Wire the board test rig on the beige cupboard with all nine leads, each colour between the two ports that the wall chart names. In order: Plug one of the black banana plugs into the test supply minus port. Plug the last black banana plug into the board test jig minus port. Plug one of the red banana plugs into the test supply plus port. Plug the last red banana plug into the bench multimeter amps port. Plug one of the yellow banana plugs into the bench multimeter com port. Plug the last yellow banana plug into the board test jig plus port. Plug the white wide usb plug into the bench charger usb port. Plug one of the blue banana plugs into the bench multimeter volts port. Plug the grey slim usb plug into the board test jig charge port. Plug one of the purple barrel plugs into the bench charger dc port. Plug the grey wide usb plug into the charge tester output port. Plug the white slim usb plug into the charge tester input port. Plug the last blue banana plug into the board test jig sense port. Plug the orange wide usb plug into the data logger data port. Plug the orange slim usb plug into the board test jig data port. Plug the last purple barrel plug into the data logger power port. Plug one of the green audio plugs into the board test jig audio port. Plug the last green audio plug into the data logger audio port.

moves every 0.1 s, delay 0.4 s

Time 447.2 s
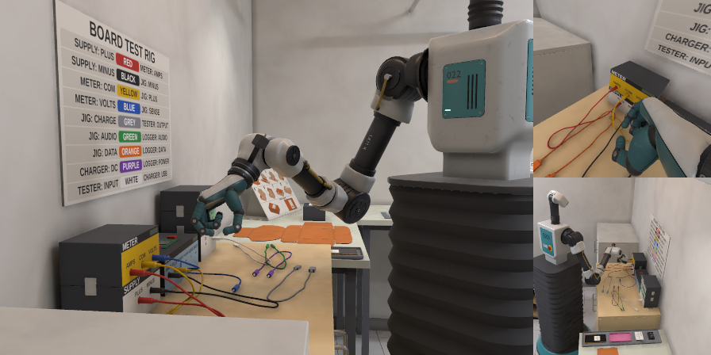C504 R476545467512590458404500473007t517532606i518563608m507544574r490540566l478539559e551535541

R519500499499468500500
R520500500500468500500
R522502501500469500500
R523502502500469500500
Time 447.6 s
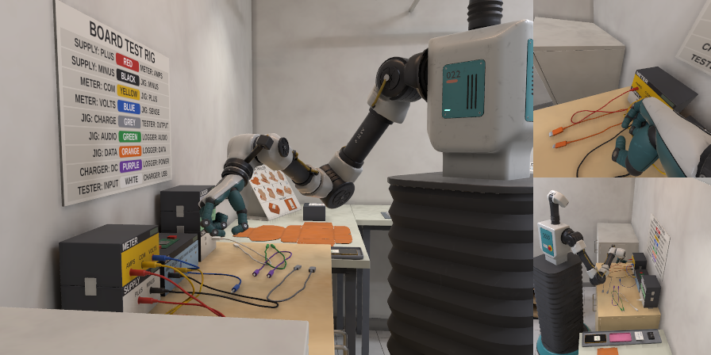C504 R482545468527590466421500439007t517532606i518563608m507544574r490540566l478539559e543527553

R523504505500469499500
R522504507500469499500
R521505512500469499500
R521506517500469498500
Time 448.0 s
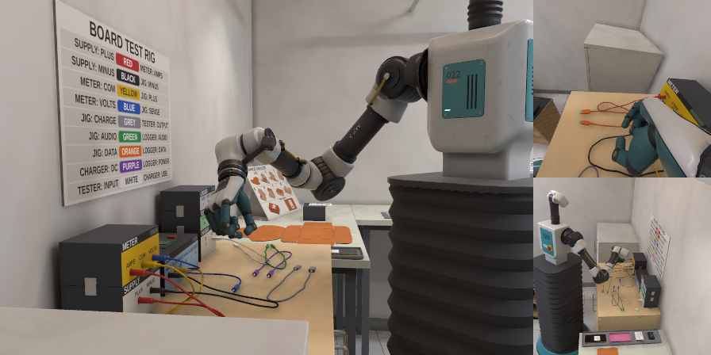C504 R489546469538590479452500412007t517532606i518563608m507544574r490540566l478539559e538522554

R521509529500472493500
R520512539502478488500
R520514549503487482500
R520516553504494479500
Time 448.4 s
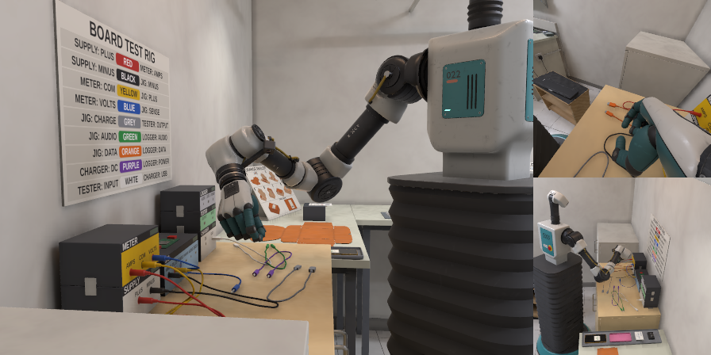C504 R498548473543590496490500400007t517532606i518563608m507544574r490540566l478539559e536523550

R519518555504499480500
R517519554504499484500
R515521552503494492500
R512523548501487500500
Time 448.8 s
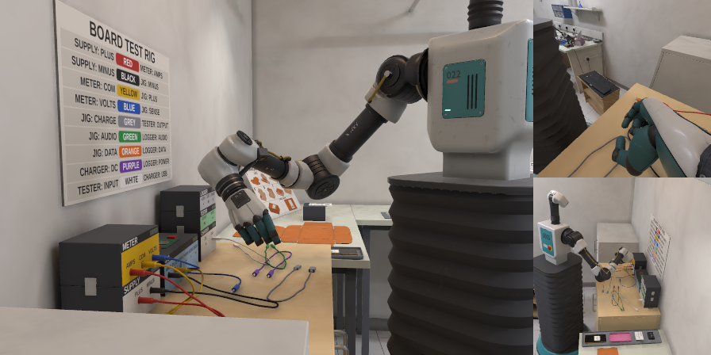C504 R506552486554583511520500402007t517532606i518563608m507544574r490540566l478539559e534521553

R509521539498480508500
R507516530495477513500
R505512522493475515500
R504509519492474514500
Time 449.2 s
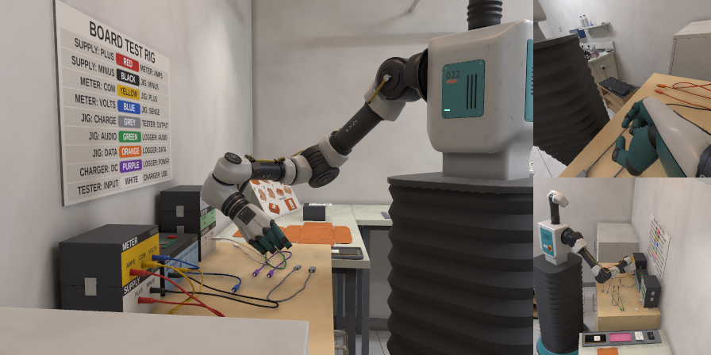C504 R512559507570570517524500403007t517532606i518563608m507544574r490540566l478539559e536514564

R504508515492475512500
R504506512492478510500
R503504508494483507500
R502502506496488505500
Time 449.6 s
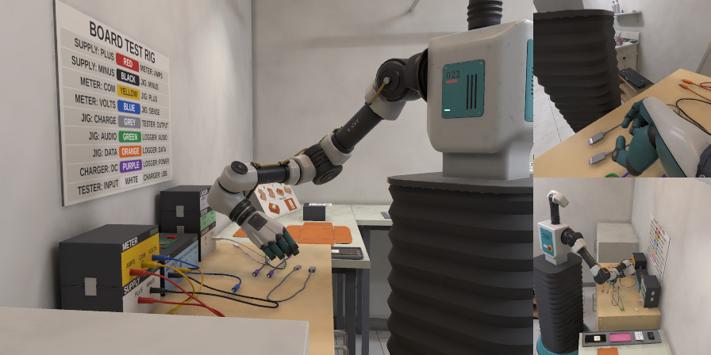C504 R515567521553579530549500413007t517532606i518563608m507544574r490540566l478539559e539513568

R501501503
R501500501499498501500
R500499499
hold
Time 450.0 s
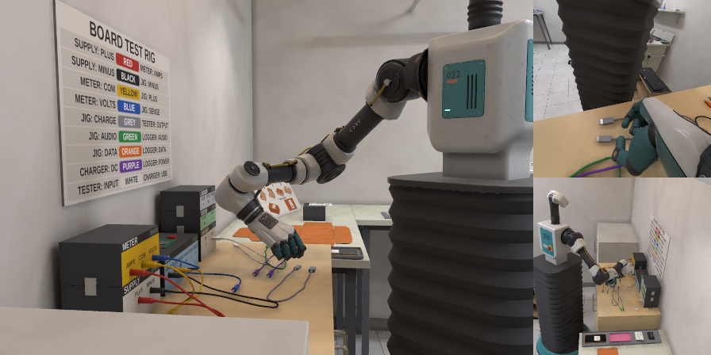C504 R515570526532589533572500431007t517532606i518563608m507544574r490540566l478539559e541512570

hold
hold
hold
R501498498
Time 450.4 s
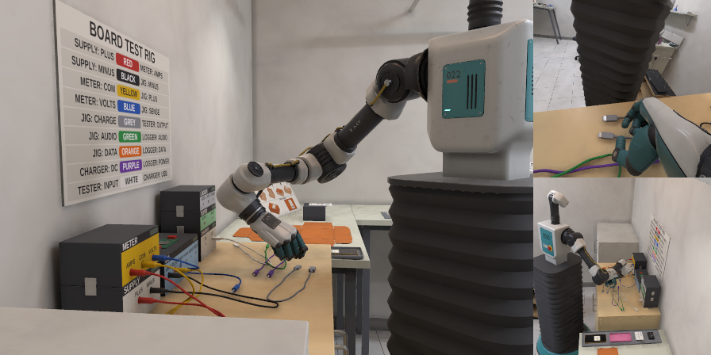C504 R515571527528590533576500435007t517532606i518563608m507544574r490540566l478539559e542512571

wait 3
R503507503t500496501i500503500
R506515507500499500500
R508521509t500497500
R507520508
R504516505
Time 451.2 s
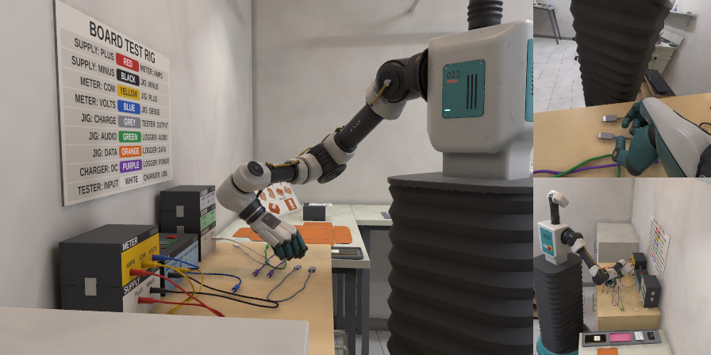C504 R515571527528590533576500435007t517532606i518563608m507544574r490540566l478539559e542512571

R503512502
R501506500
hold
hold
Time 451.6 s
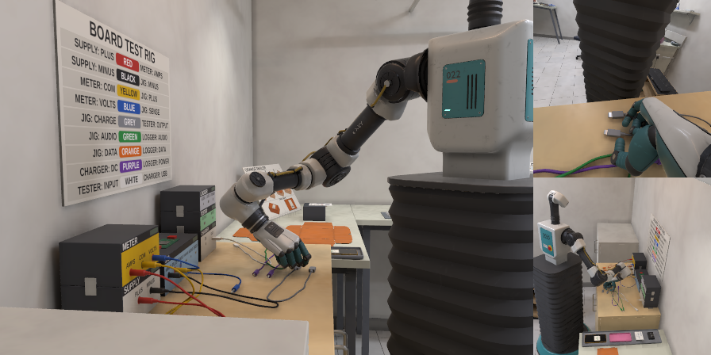C504 R517578530528590533576500435011t517528606i518566608m507544574r490540566l478539559e545515570

R501502500i499501501
Rt500504501i500496501
hold
hold
